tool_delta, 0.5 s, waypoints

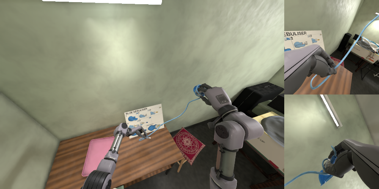R 320 325 400, 5 49 87, -35 -81 47, 26, tips 15 25 125, 22 65 125, 5 68 126, -12 43 56, -28 40 51. L 27 764 381, 73 58 -36, -43 -2 -90, 0, tips 15 -37 126, 21 -53 126, 5 -51 127, -12 -43 56, -28 -40 51. Base. Head 6 40. Camera 1028, 0 64 77, 100 0 0

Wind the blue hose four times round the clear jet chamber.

R567607509455542536486t505537486i499483494m500481492r500500500l501499502 L501503498509529475499t502482494i499508497m500508496r500501500l500501501 B500500500 E499500
